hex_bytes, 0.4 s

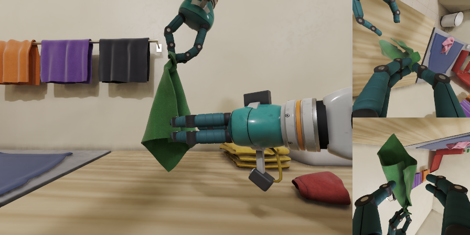R 30 19 288, -72 6 70, -70 1 -72, 63, tips 0 -41 146, 12 39 146, -12 39 146. L -1 -151 368, -46 89 -4, -88 -46 -16, 0, tips 0 9 145, 12 -7 145, -12 -7 145. Base. Head 6 0. Camera 956, 0 0 100, 100 0 0

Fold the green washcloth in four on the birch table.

7FC80283680080080095E8008497FE8007BE8008007C27FF800800800800800800FFF800800800800800800800800800800800800800800
